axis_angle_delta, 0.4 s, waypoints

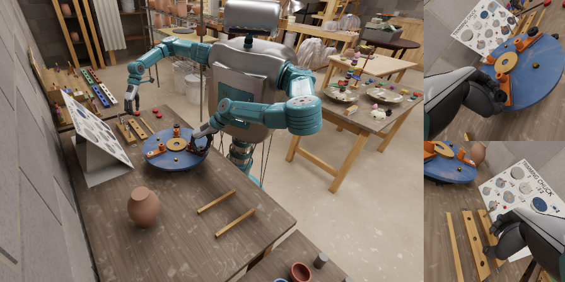R 400 -460 113, 0 0 -100, 92 39 0, 35, tips 15 22 124, 24 72 125, 6 71 126. L 392 28 118, -1 0 -100, -75 66 1, 20, tips 16 -27 124, 24 -67 125, 6 -59 124. Base. Camera 910 510 706, -61 -50 -61, -65 76 3

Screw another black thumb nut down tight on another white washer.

right position: 0.0 0.0 0.0; thumb: 0.0 -0.1 0.0; index: 0.0 0.0 0.0; middle: 0.0 0.0 0.0
left position: -0.1 -0.1 0.1; rotation: -0.04 0.01 -1.00 31.0; gripper: 0.4; thumb: 0.0 -1.0 -0.2; index: -0.1 0.9 -0.2; middle: 0.0 0.4 -0.1
base: 0.0 0.0 0.0
